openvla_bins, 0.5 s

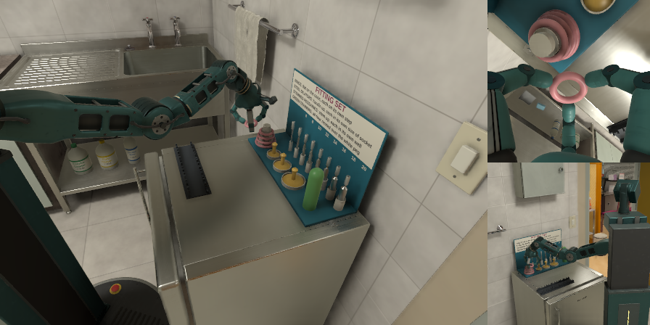R 27 -137 984, 11 71 70, -84 45 -32, 44, tips 0 -31 136, 27 15 137, -26 15 136. Base. Camera 588, 2 -79 -61

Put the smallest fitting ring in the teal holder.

169 121 131 141 137 117 51 128 128 128 128 128 128 128 128 128 128 128 128
